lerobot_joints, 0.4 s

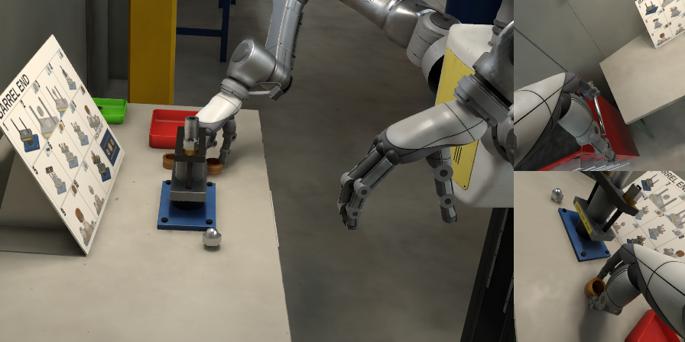R joints 94 75 -118 131 35 -31 72, 561 -193 26, 0 -1 -100, 81 59 0, 20, tips 14 25 134, 17 74 135, 7 48 68, -11 47 60. L joints -8 88 54 123 95 -98 30, 417 531 319, 0 0 -100, -100 0 0, 104, tips 9 10 133, 25 -112 135, 7 -113 135, -11 -113 131. Torso joints 588. Base. Camera 725 1293 750, -16 -88 -44, -99 13 8
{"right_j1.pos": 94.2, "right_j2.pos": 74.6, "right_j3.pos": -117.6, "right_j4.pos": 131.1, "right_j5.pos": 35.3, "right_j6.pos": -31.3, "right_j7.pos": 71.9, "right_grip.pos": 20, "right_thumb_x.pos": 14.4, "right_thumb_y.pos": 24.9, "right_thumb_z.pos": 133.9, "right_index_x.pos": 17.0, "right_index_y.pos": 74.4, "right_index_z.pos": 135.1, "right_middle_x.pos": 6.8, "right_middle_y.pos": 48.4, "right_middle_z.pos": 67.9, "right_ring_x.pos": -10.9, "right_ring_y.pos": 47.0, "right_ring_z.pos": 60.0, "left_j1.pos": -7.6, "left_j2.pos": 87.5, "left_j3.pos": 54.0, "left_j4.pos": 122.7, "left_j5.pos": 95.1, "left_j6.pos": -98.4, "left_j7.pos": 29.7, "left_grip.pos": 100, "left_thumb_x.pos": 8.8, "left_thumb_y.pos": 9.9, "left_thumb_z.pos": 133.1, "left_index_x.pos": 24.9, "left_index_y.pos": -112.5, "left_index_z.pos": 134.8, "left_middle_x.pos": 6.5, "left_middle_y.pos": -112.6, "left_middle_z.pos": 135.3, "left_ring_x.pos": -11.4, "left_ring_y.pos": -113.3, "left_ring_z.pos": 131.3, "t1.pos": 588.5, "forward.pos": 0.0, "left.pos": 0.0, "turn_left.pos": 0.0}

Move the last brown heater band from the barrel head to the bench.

{"right_j1.pos": 93.4, "right_j2.pos": 74.4, "right_j3.pos": -117.3, "right_j4.pos": 130.8, "right_j5.pos": 34.4, "right_j6.pos": -31.3, "right_j7.pos": 72.4, "right_grip.pos": 23, "right_thumb_x.pos": 13.6, "right_thumb_y.pos": 21.3, "right_thumb_z.pos": 134.1, "right_index_x.pos": 16.8, "right_index_y.pos": 78.0, "right_index_z.pos": 135.4, "right_middle_x.pos": 6.8, "right_middle_y.pos": 47.7, "right_middle_z.pos": 68.3, "right_ring_x.pos": -10.8, "right_ring_y.pos": 46.3, "right_ring_z.pos": 60.4, "left_j1.pos": -7.5, "left_j2.pos": 87.6, "left_j3.pos": 54.0, "left_j4.pos": 122.6, "left_j5.pos": 95.1, "left_j6.pos": -98.4, "left_j7.pos": 29.7, "left_grip.pos": 100, "left_thumb_x.pos": 8.8, "left_thumb_y.pos": 9.9, "left_thumb_z.pos": 133.1, "left_index_x.pos": 24.9, "left_index_y.pos": -112.5, "left_index_z.pos": 134.8, "left_middle_x.pos": 6.5, "left_middle_y.pos": -112.6, "left_middle_z.pos": 135.3, "left_ring_x.pos": -11.4, "left_ring_y.pos": -113.3, "left_ring_z.pos": 131.3, "t1.pos": 588.4, "forward.pos": 0.1, "left.pos": 0.0, "turn_left.pos": 0.0}
